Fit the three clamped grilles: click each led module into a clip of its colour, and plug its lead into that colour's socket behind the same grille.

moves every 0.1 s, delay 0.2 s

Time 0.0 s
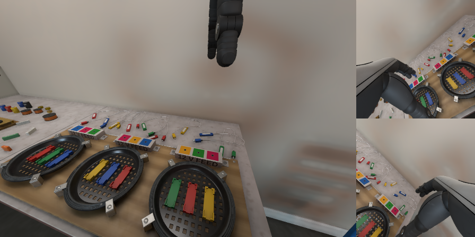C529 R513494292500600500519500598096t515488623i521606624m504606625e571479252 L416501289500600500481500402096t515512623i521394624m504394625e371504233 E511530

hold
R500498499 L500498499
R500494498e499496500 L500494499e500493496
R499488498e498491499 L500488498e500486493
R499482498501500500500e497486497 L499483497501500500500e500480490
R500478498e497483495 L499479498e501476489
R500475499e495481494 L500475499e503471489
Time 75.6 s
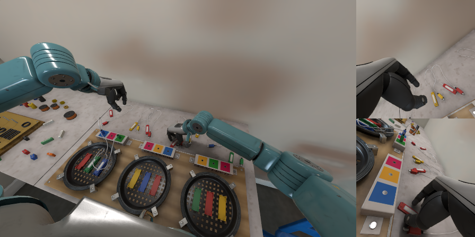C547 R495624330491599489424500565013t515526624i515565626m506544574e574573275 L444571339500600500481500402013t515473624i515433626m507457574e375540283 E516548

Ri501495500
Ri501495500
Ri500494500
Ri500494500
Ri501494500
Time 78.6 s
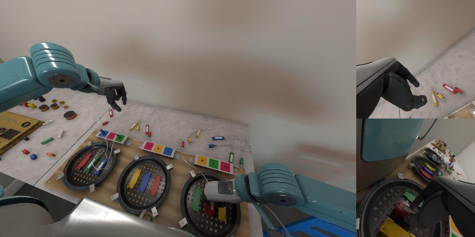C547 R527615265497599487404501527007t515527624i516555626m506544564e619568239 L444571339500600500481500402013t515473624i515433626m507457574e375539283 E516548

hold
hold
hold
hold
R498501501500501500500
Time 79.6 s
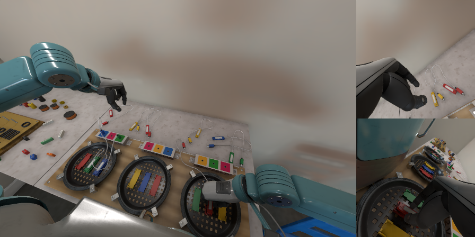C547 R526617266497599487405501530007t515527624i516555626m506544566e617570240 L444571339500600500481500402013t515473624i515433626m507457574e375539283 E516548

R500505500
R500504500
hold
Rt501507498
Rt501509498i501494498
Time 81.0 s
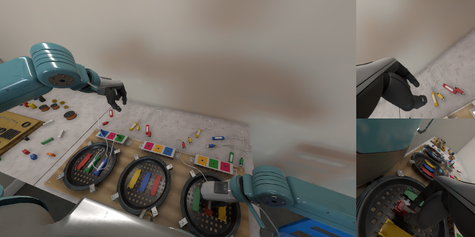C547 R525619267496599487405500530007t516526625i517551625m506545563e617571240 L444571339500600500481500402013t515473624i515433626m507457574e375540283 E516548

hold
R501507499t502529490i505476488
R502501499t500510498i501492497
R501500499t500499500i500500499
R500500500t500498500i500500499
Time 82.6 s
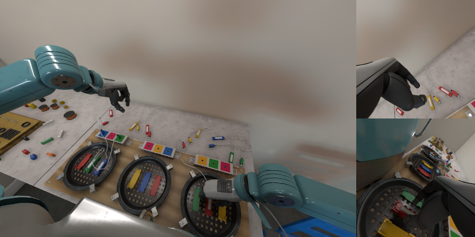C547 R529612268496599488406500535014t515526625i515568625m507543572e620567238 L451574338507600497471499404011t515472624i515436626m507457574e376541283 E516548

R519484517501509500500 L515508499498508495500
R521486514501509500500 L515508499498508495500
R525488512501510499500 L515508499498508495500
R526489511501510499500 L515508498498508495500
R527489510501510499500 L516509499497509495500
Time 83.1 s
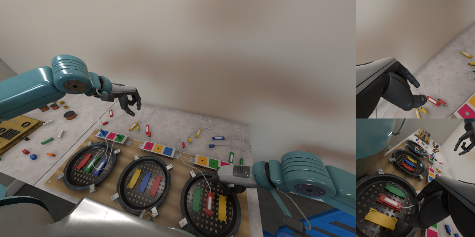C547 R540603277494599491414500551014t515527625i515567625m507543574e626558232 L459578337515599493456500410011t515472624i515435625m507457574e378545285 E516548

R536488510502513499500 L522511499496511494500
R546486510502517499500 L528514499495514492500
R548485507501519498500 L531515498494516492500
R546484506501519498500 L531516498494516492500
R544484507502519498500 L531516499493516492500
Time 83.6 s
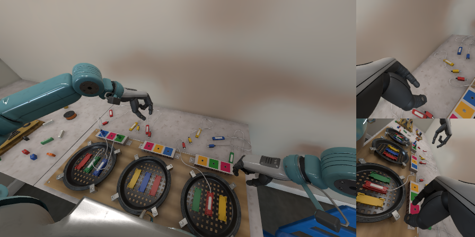C547 R559597282494600494429500570014t515527625i515567625m507543574e631546216 L471584336523596482439500421011t515472624i515435625m507457574e384554291 E516548

R544485508502519498500 L531517499493516493500
R545485511501519498500 L531518499492516494500
R547485515501519498500 L530520499492516494500
R547485516501519497500 L528522500492516494500
R545485516501518497500 L526525500492515495500
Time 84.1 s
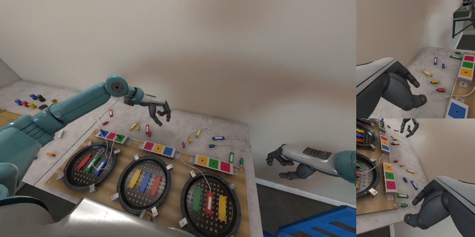C547 R583588286496600499458500591014t515527625i515567625m507543574e632535203 L488593335527588461418499443011t515472624i515435625m507457574e399566300 E516548

R537488513500515498500 L524528500491515496500
R528492510500511498500 L522529500491516496500
R515495505500506499500 L519531501491516497500
R504498502 L516533501491515498500
R500500500 L513531500493512498500
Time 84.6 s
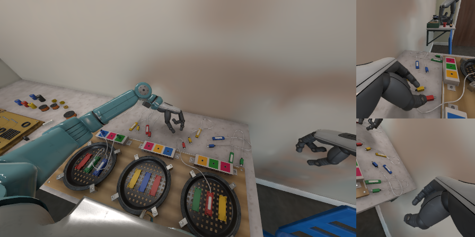C547 R603582293500600500484500599014t515527625i515567625m507543574e632534201 L502608334518576437404500473011t515472624i515435625m507457574e422574306 E516548

L510527500495508499500
L505516500498504500500
hold
hold
hold
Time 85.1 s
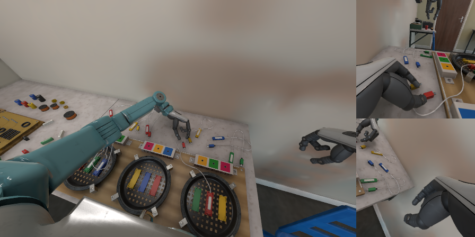C547 R603582293500600500484500599014t515527625i515567625m507543574e632534202 L506619333510570429401500486011t515472624i515435625m507457574e437575309 E516548

L500503496500498500500
L499505491499497500500
L498506489499496500500
L499506490500496500500
L499509494
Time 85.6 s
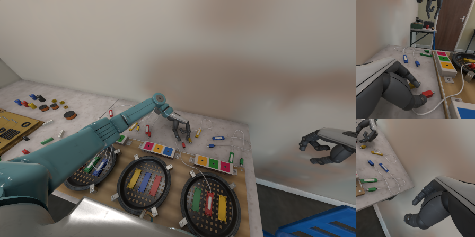C547 R603582293500600500484500599014t515527625i515567625m507543574e632534201 L506620331512570430401500483011t515472624i515435625m507457574e433578306 E516548

L499512498
L500510500
Lt500498500i500502500
Lt499495500i500504500
hold
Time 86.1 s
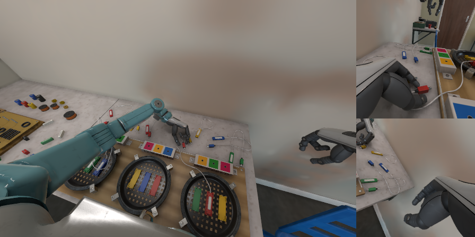C547 R603582293500600500484500599014t515527625i515567625m507543574e632534202 L505624329514570430402500480011t516472624i516435625m507457574e432580305 E516548

Lt499496500i500505500
L499502499500500501500t498496500i500505500
Lt498496500i500505500
Lt499496500i501506500
Lt499498499i500503499
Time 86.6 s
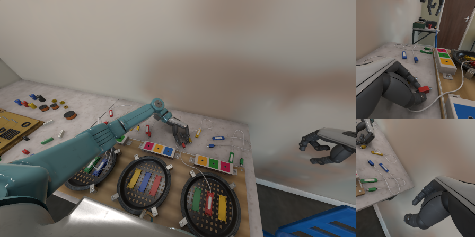C547 R603582293500600500484500599014t515527625i515567625m507543574e632534202 L505624329514570430402500480003t516466625i516441626m507457574e432580305 E516548

Lt499493497i501507497m500500499
Lt500488496i502512495m500500497
L500502500t500487495i502513495
Lt500487496m500500497
L501500500m500500497
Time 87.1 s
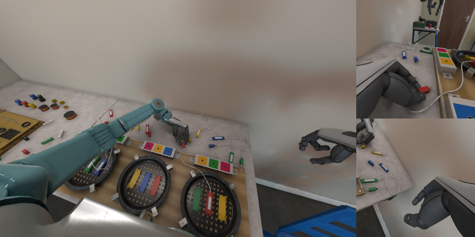C547 R603582293500600500484500599014t515527625i515567625m507543574e632534202 L505624329514570430402500480001t517465624i516443625m507456572e432580305 E516548

L503491498503501500500m500500497e493495502
L505481495506502501500
L506475493511503502500t500491497i501508497m500500497
L508475493515505502500t500493498i501507498m500500497
L509476492517505502500t500491497i501509497m500500497
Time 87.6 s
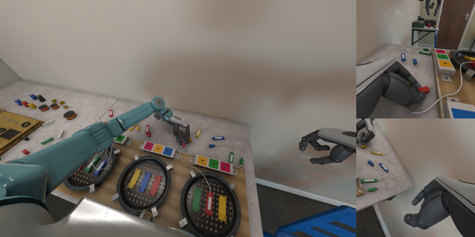C547 R603582293500600500484500599014t515527625i515567625m507543574e632534202 L507620328512575434402500482001t516465624i516443625m507456568e428577306 E516548

L510477490517505502500t501490497i502510497m500500497
L512478489517506502500t501491498i502509497
L513480488517506501500t501490497i502511496m500499498
L515483487517505501500t501492498i501509497
L516486485517505501500t500495498i500506498
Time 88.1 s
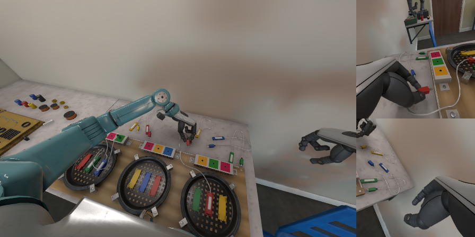C547 R603582293500600500484500599014t515527625i515567625m507543574e632534202 L512608324503592461400500492001t516465624i516442625m507456564e425573309 E516548

L518488484518506500500
L518491484518506500500m500500501
L519493483517505499500t501494499i501505499
L519496483517505499500
L519498483518505499500
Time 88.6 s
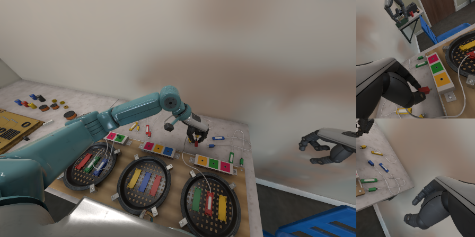C547 R603582293500600500484500599014t515527625i515567625m507543574e632534202 L521601317500600493400500502002t516466624i516442625m507455564e429570311 E516548

L519500482518506499500
L519501482518506498500
L518501483518505498500
L518501483517505497500
L519502483517506497500
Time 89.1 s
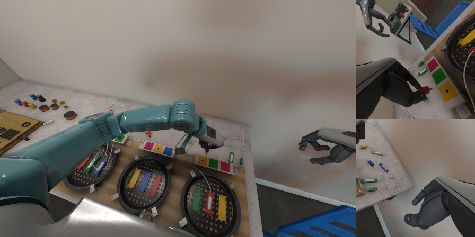C547 R603582293500600500484500599014t515527625i515567625m507543574e632534202 L533601308504595530401500513002t516465624i516442626m507455564e439572311 E516548

L518503483517506497500
L518504483518505496500
L518507483518505496500
L517509484516505496500e516508492
L515513487512504497500
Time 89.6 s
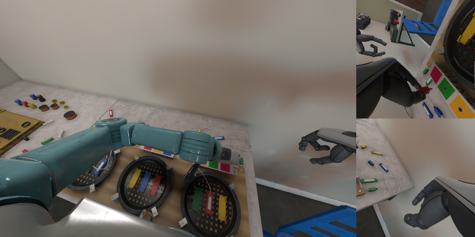C547 R603582293500600500484500599014t515527625i515567625m507543574e632534202 L543602299514580558403500524002t516465624i516442626m507455564e449577307 E516548

L512515490508503498500
L507510494
hold
L500501500500500500500
hold
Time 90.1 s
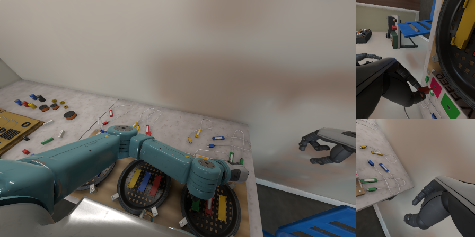C547 R603582293500600500484500599014t515527625i515567625m507543574e632534202 L548607295519572567404500528002t516465624i516442626m507455564e453580304 E516548

hold
L499500500i501507497
L498500499t501494498
L499503499t501492498i501508498
L500505499i501508498m500500499
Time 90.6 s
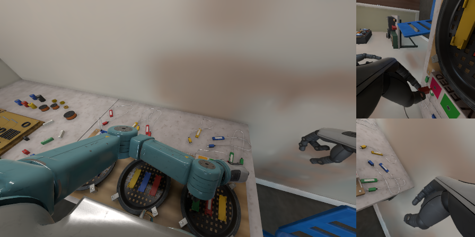C547 R603582293500600500484500599014t515527625i515567625m507543574e632534202 L548607295519572567404500528002t516465624i516442625m507455564e453580304 E516548

L500506500
L500506500
L500506500
L500507500
Lt502491497i501510497
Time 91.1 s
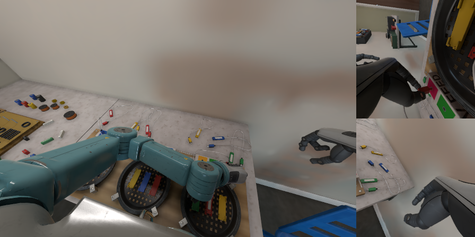C547 R603582293500600500484500599014t515527625i515567625m507543574e632534202 L548610295520572567404500528001t516465624i516442626m507455563e452582303 E516548

Lt503489497i502512496
Lt503488496i502513495
Lt504486496i503515495
Lt504482494i503519493
L499504502499500497500t505480493i504520492
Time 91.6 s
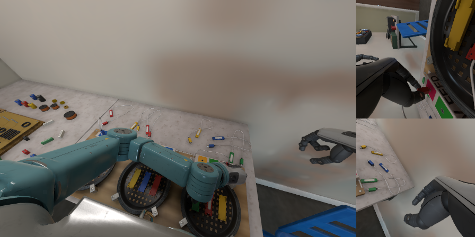C547 R603582293500600500484500599014t515527625i515567625m507543574e632534202 L548610295520571567404500528001t515464624i516442626m507455563e452582303 E516548

L499506502498500494500i504521491
L498508502497499493500
L496510503497499494500i498522490
L496513502498500496500i497522490
L496514502t507481493
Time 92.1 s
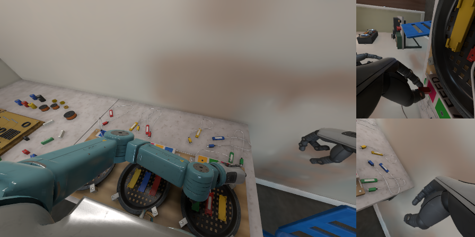C547 R603582294500600500484500599014t515527625i515567625m507543574e632534202 L549611295526571565404510528000t515463624i523443626m507455563e447585301 E516548

L497513502t504482493i497520491
hold
hold
hold
hold
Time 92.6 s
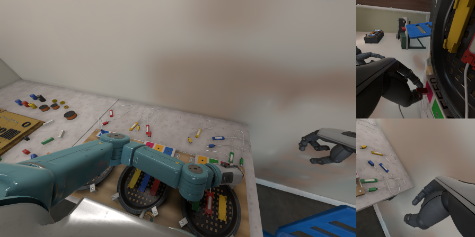C547 R603582294500600500484500599014t515527625i515567625m507543574e632534202 L548612295529570565405514528000t509461623i524444626m507455563e445586300 E516548

L500510503
L500510504t509483494
L498510505499499501500
L496511506
L495511504499499501500
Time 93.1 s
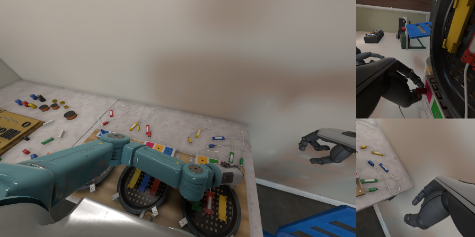C547 R603582294500600500484500599014t515527625i515567625m507543574e632534202 L548612295530570565405514528000t509461623i524446625m507455563e445586300 E516548

L496512503500500501500t508483494i495517492
L498512504500500501500
L499511506499499501500
L499510507
hold
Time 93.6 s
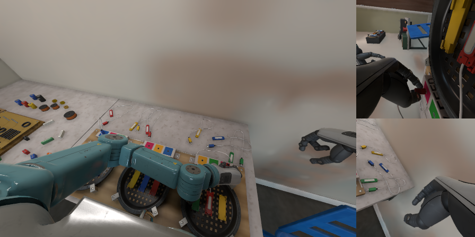C547 R603582294500600500484500599014t515527625i515567625m507543574e632534202 L548613295531570564405516528000t505462622i518444625m507455563e443587300 E516548

L499509506
hold
hold
L500504506503499509500t508487496i501515494
L500501506504499515500t503495499i500505498e523485512
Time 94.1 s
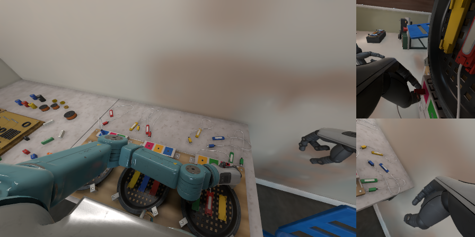C547 R603582294500600500484500599014t515527625i515567625m507543574e632534202 L548614295531571564405517528000t505462622i518444625m507455563e443587300 E516548

L501500506503499512500t500501500i501500500
L499499506502499505500i501499500
Lt499500499i500498500
Lt499501500
Lt501506500i499496500m500500502
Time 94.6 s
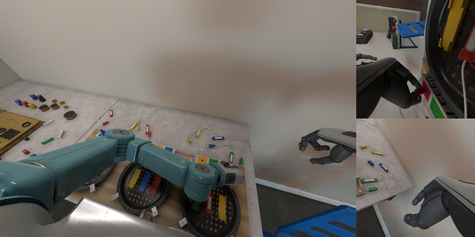C547 R603582293500600500484500599014t515527625i515567625m507543574e632534202 L547613295521572566404502528002t505465623i517440625m507455563e450583303 E516548

Lt505508501i498492500m500501505
Lt508507501i498492499m499502507
Lt507504501i498493499m499501507
Lt505502501i499498500m499500505
L499494495i500501501m500500502
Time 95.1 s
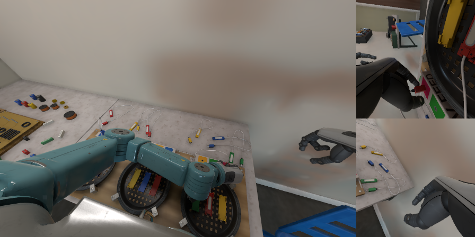C547 R603582293500600500484500599014t515527625i515567625m507543574e632534202 L547613296520571567404502527014t513473624i515431625m506457571e450583303 E516548

L497485489m500500502
L494473488497499501500t501500500
L490463491493496504500m500499502
L481467504491495504500
L469479519490495503500
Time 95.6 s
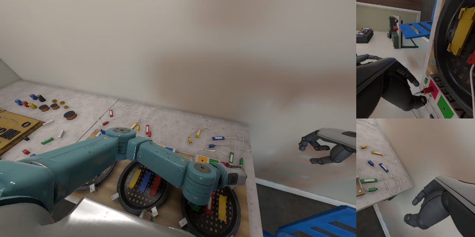C547 R603582293500600500484500599014t515527625i515567625m507543574e632534202 L543601292516576563403501524014t515473624i515432626m506457574e453580304 E516548

L460489530490494503500
L458495532489494503500
L459498532489494502500e450485507
L459499532489494502500e449483503
L458500532489494502500e450482498
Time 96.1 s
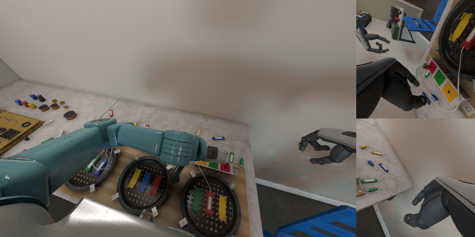C547 R603582293500600500484500599014t515527625i515567625m507543574e632534202 L522597307507588547401500514014t515473624i515432626m506456574e432573309 E516548

L458500532490494501500
L458500532490494501500
L458500532489494501500
L458499532489495501500
L458499532489495500500
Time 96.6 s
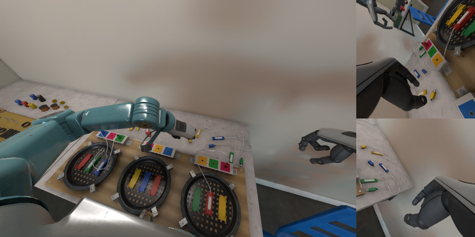C547 R603582293500600500484500599014t515527625i515567625m507543574e632534202 L501597322501595531400500504014t515473624i515432626m506456574e406564306 E516548

L458500532489494500500
L458501531489494500500
L459502531489494500500
L459505531489494500500
L460513530489495500500
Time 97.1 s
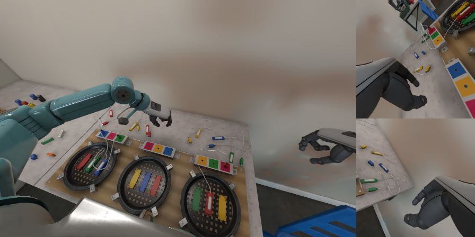C547 R603582293500600500484500599014t515527625i515567625m507543574e632534202 L478597338499599511400500494014t515473624i515432626m506456574e392555299 E516548

L463522528489495499500
L469532523490494499500
L477538518491495499500
L484536512493496499500
L490530508495497500500
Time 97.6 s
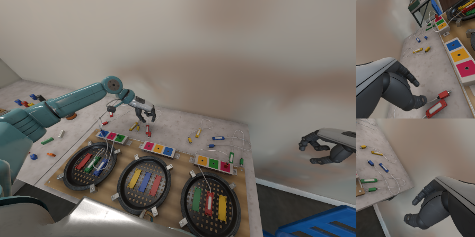C547 R603582293500600500484500599014t515527625i515567625m507543574e632534202 L460610351501600491401500484014t515473624i515432626m506456574e392558298 E516548

L495519504
L498507502
hold
hold
L499504497500502500500
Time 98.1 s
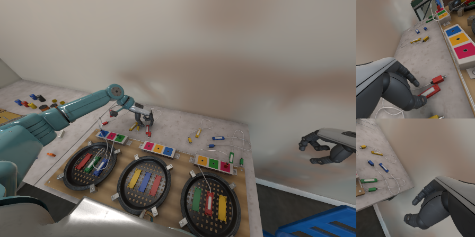C547 R603582293500600500484500599014t515527625i515567625m507543574e632534202 L457619353502599487402499482014t515473624i515432626m506456574e395562299 E516548

L498508496499504500500
L499512497499504499500e502502501
L500514499
L499510500
Lt501497500i500504500
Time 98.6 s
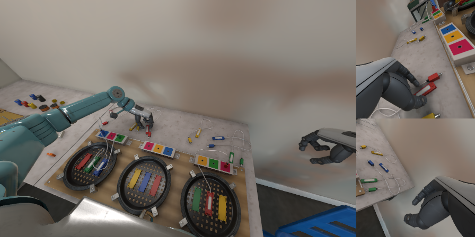C547 R603582293500600500484500599014t515527625i515567625m507543574e632534201 L457623352502599486401500486014t515473624i515432626m506456574e396563299 E516548

Lt501495500i500506500
Lt500495500
L499502499t500496500i500508499
L499502499t500496500i501508499
Lt500496500i501507500
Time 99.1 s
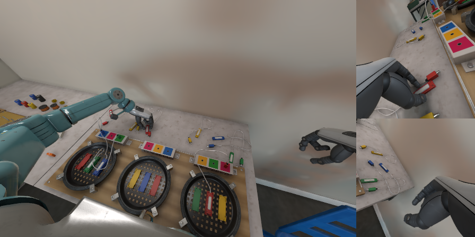C547 R603582293500600500484500599014t515527625i515567625m507543574e632534202 L457624352503599486401501486007t515468624i515437626m506456574e396563299 E516548

Lt500497499i501505499
Lt500492498i501510497m500500498
Lt501487496i502514495m500500497
Lm500500497
Lm500500497
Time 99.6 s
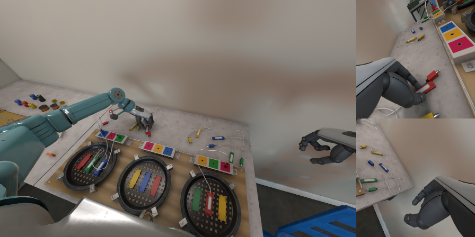C547 R603582293500600500484500599014t515527625i515567625m507543574e632534202 L457624352503599486401501486004t515467625i516440626m506456573e396563299 E516548

L499500499i502514496m500500497
L500491496t501487496m500500497
L501479492500501501500
L504468485500504501500m500500497
L508464477500506500500
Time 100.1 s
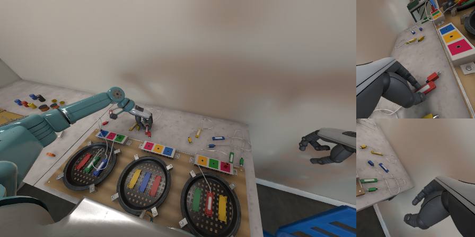C547 R603582293500600500484500599014t515527625i515567625m507543574e632534201 L457618349501599486401500488004t515467625i516441626m506456568e394561298 E516548

L511469467500507500500
L513477459500508500500m500500497
L514487454499508500500
L515494452499508500500
L515498451500508500500m500499498
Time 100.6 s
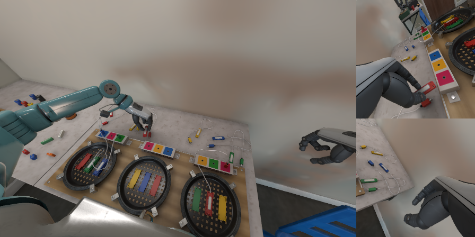C547 R603582293500600500484500599014t515527625i515567625m507543574e632534202 L464605329499599487400499501004t515467625i516441626m506456564e387555294 E516548

L515500451499508499500
L515501451499508499500e495497495
L515501451499507500500
L515501452500507500500
L515504452500508500500
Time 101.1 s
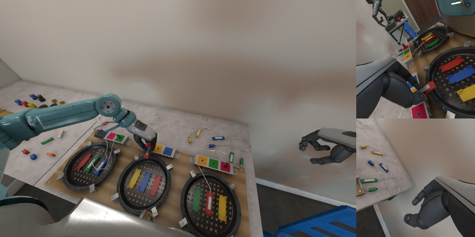C547 R603582293500600500484500599014t515527625i515567625m507543574e632534201 L472605302497599487401499515005t515467625i516441626m506454563e383554290 E516548

L514510455499508500500
L512517460499507500500
L509521472500505499500
L506520483
L502513493
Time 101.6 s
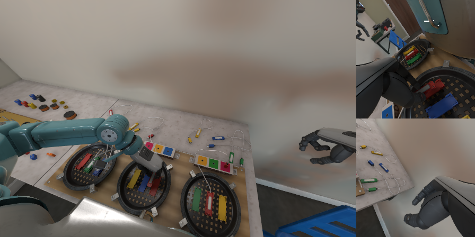C547 R603582293500600500484500599014t515527625i515567625m507543574e632534202 L478613282496599487404500527005t515467625i516441626m506454563e386561290 E516548

hold
L500500500
hold
L500501500
L501504501500499500500
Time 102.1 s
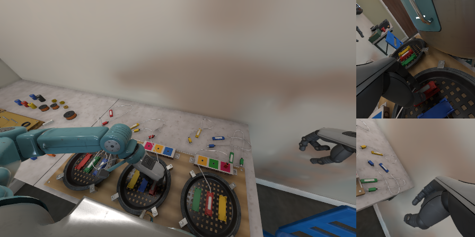C547 R603582293500600500484500599014t515527625i515567625m507543574e632534202 L478615281496599487404500527005t515467625i516441626m506454563e387563289 E516548

L502506502500498500500
L501506501
L500506500
L500505500
L500504500
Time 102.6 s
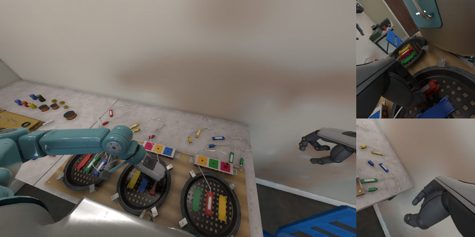C547 R603582293500600500484500599014t515527625i515567625m507543574e632534201 L479618282496599487403500525005t515467625i516441626m506454563e387564289 E516548

L500503500
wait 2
L500503500t502478492i504521491m500501501
L500505500t503467486i506531484
L500508500t504464483i507534481
L499510500i506533482
L499513500i506533482m500500499
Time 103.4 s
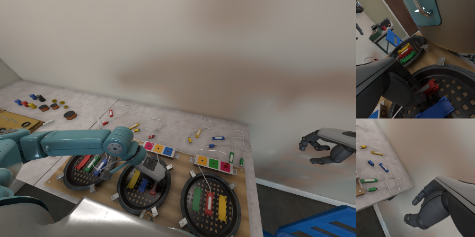C547 R603582293500600500484500599014t515527625i515567625m507543574e632534202 L479619282497599487403500525004t515468625i516442625m507455564e387565289 E516548

L499515500
hold
hold
L498507500t502480494i503517493
L498501500t500499500i500500501
L499500500t500501500i499500500
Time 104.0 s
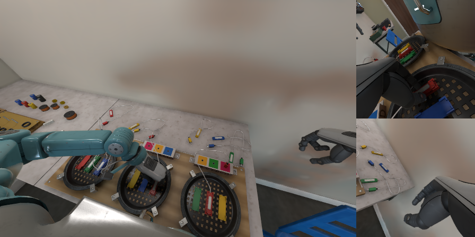C547 R603582294500600500484500599014t515527625i515567625m507543574e632534202 L479619282497599488403500525004t516468625i516443625m507455563e387565289 E516548

L499500500500500501500t500502500i499500499
Lt500502500i500499499
Lt500503500i500499499
Lt500505500i500493500m500501504
L500500500t500503500i499492500
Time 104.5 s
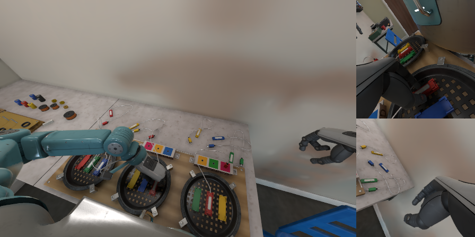C547 R603582293500600500484500599014t515527625i515567625m507543574e632534201 L479619282496599487403499525009t516471625i516439625m507455563e387565289 E516548

Lm500502505
L500499500500499500500t500498500i499500500m500500506
L499491503501497500500
L499483508502495499500i500503500m500499504
L501482521504490498500
